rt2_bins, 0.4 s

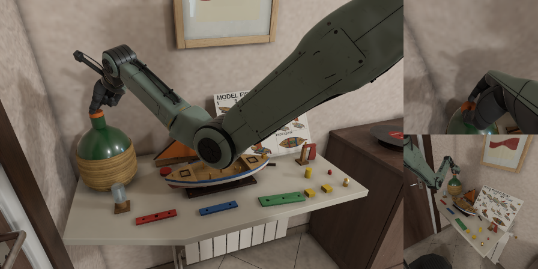R 724 443 295, 21 58 -79, 94 -34 0, 11, tips 20 35 148, 21 78 150, 8 52 89, -13 49 79. Camera -116 338 569, 85 -27 -46, -32 -95 -3

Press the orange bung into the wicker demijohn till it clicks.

0 128 128 113 128 128 128 215 127 119 130 126 137 129 128 128 130 128 128 130
